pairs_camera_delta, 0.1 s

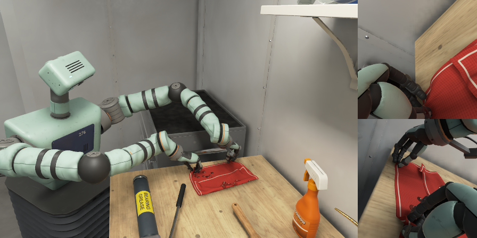R 63 207 1072, 19 77 62, 97 -7 -21, 4, tips 14 29 104, 18 46 106, 4 46 105. L 224 179 1138, -7 84 53, -77 30 -57, 8, tips 12 -30 104, 17 -54 106, 3 -46 105. Camera 623, 0 -92 -39

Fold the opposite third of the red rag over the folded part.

R: position x=+3 y=+3 z=+1 rotation rx=+0.0 ry=+0.1 rz=-0.1 grip=-4 thumb thumb_x=-1 thumb_y=+3 thumb_z=+0 index index_x=+0 index_y=-6 index_z=-1 middle middle_x=+0 middle_y=-4 middle_z=+1 | L: position x=-2 y=+4 z=+0 rotation rx=-0.1 ry=-0.1 rz=+0.4 grip=-6 thumb thumb_x=+0 thumb_y=-3 thumb_z=+0 index index_x=+0 index_y=+1 index_z=+0 middle middle_x=+0 middle_y=+5 middle_z=+0
